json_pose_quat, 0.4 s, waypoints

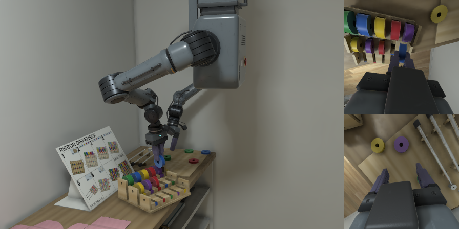R 358 -348 116, 18 32 -93, 87 -49 0, 76. L 293 -31 169, -5 -10 -99, -46 -88 11, 18. Base. Camera -230 1409 677, 29 -94 -20, -96 -29 -3
{"right": {"position": [0.358, -0.348, 0.116], "rotation": [0.095, -0.846, -0.498, -0.164], "gripper": 0.076}, "left": {"position": [0.293, -0.031, 0.169], "rotation": [0.053, 0.969, -0.240, -0.012], "gripper": 0.018}, "base": [0.000, 0.000, 0.000]}

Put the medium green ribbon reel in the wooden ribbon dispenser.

{"right": {"position": [0.388, -0.429, 0.093], "rotation": [0.017, -0.861, -0.507, -0.032]}, "left": {"position": [0.276, 0.002, 0.134], "rotation": [0.003, 0.971, -0.240, 0.000], "gripper": 0.000}}
